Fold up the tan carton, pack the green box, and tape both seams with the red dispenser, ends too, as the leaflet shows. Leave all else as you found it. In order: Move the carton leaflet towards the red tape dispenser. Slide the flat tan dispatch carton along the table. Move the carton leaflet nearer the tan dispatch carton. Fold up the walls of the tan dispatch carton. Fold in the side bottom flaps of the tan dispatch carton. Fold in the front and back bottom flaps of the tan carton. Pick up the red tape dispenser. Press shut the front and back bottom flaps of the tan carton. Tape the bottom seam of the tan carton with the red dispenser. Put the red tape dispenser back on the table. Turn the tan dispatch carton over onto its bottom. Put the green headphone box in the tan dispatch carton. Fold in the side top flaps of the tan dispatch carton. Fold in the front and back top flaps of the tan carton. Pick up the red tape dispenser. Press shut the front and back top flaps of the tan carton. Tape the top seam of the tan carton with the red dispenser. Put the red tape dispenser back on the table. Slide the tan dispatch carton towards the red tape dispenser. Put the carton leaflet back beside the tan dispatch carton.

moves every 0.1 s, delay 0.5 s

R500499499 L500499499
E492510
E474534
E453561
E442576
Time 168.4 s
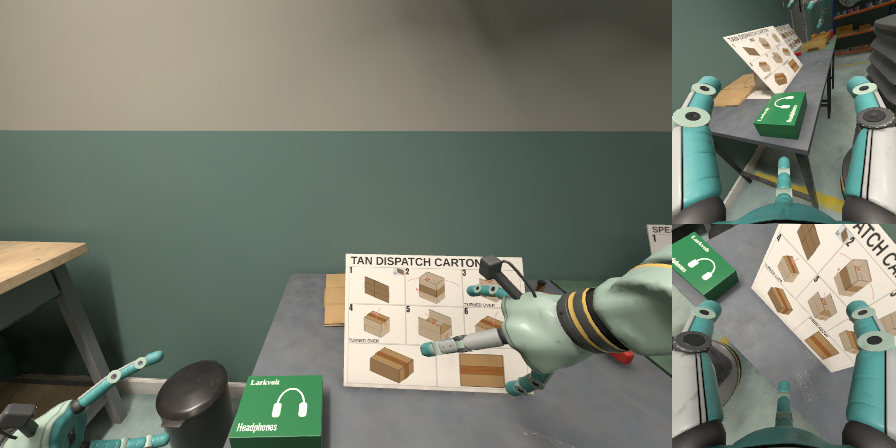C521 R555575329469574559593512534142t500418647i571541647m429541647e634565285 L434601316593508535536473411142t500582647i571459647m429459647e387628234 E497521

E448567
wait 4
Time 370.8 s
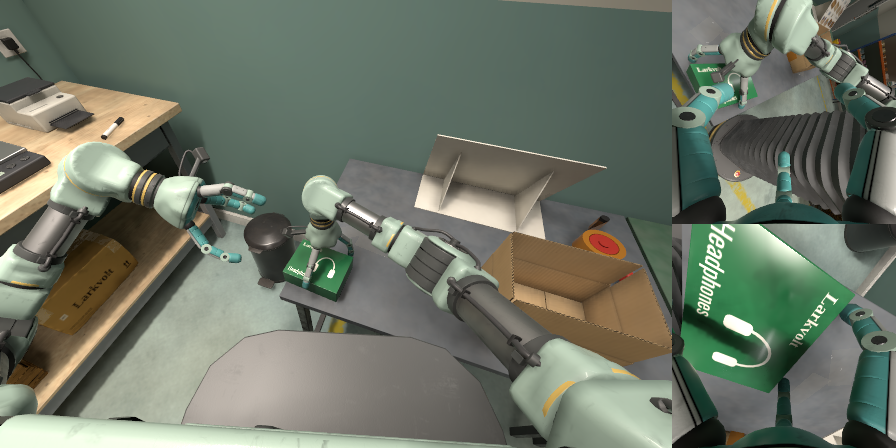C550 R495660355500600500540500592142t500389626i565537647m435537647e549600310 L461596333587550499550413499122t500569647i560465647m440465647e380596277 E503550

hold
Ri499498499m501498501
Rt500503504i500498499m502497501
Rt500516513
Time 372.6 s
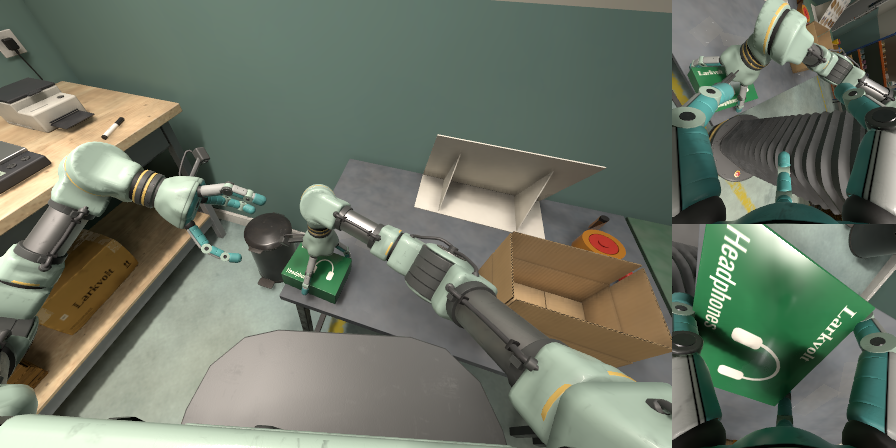C550 R493663352498600498539503592142t500399637i564540647m435539646e549602308 L461596333587550499550413499122t500569647i560465647m440465647e381596277 E503550

R513483499
R517481497
R523480497
R530481497
R537482498
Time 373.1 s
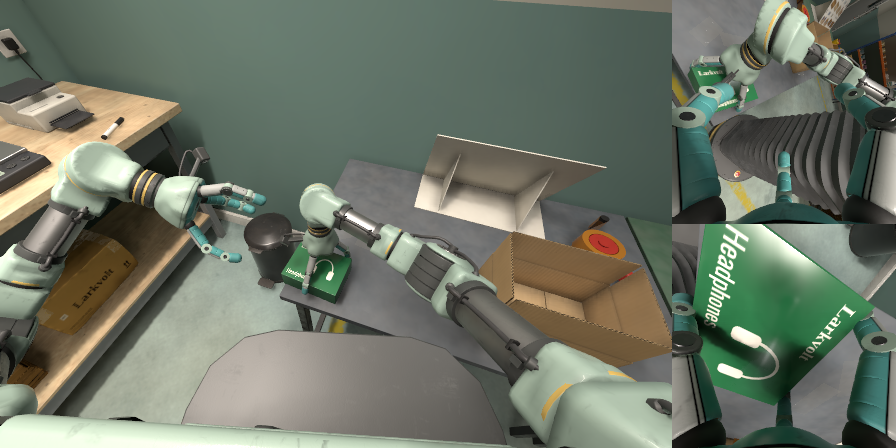C550 R493662352499600498540502592142t500401638i565539647m435538646e549602309 L461596333587550499550413499122t500569647i560465647m440465647e381596277 E503550

R542484497
R543484497
R544484497e537496497
R543484497
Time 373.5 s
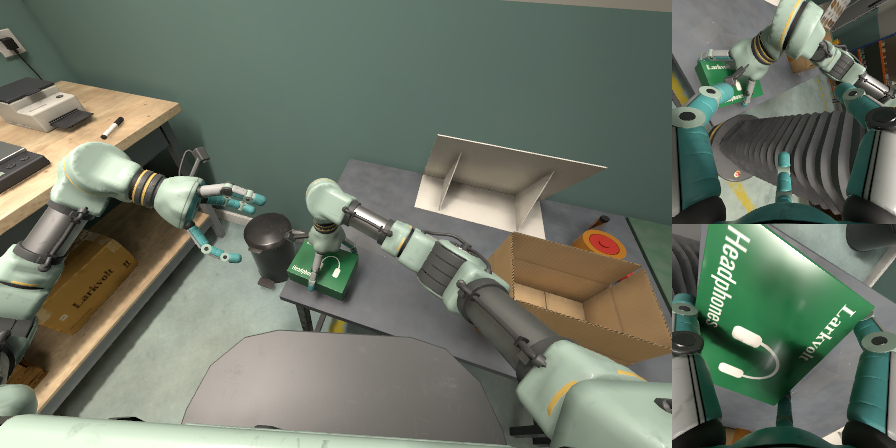C550 R498657351500600500540500592142t500402639i565539647m435539646e556601309 L461596333587550499550413499122t500569647i560465647m440465647e380596277 E503550

R543485497
R540485497
R529489498
R515493498
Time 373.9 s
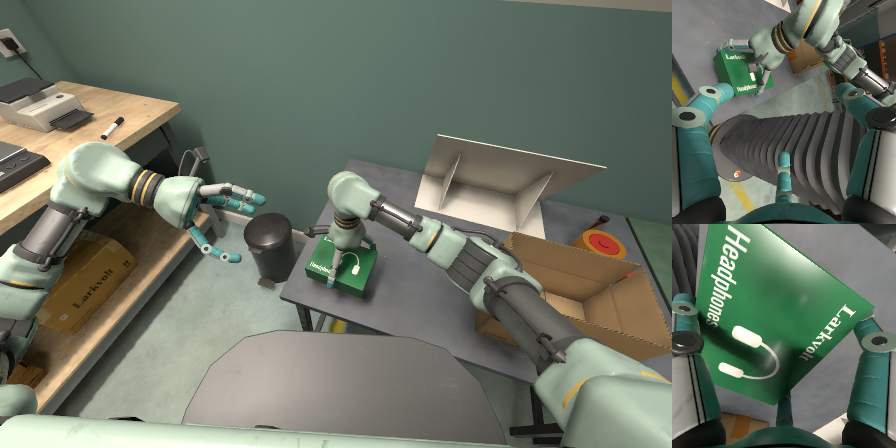C550 R512652351500600500540500592142t500402639i565539647m435539646e569600309 L461596333587550499550413499122t500569647i560465647m440465647e380596277 E503550

hold
hold
hold
R515484495
